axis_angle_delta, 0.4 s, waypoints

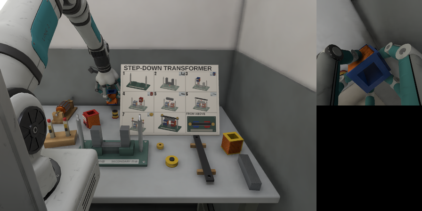R 775 -5 90, 31 -7 -95, 8 -99 10, 51, tips 0 -35 146, 38 -12 145, 16 29 144, -18 27 145, -34 -10 146. Base. Camera -178 -231 486, 90 -1 -43, 0 -100 1

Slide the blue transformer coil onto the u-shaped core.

position: 0.0 0.0 0.6; rotation: -0.03 0.30 0.95 0.5; gripper: 3.6; thumb: 0.0 3.1 -1.7; index: -4.0 1.3 -2.3; middle: -1.0 -3.3 -1.8; ring: 1.6 -3.5 -2.3; little: 4.1 1.0 -2.6
base: 0.0 0.0 0.0
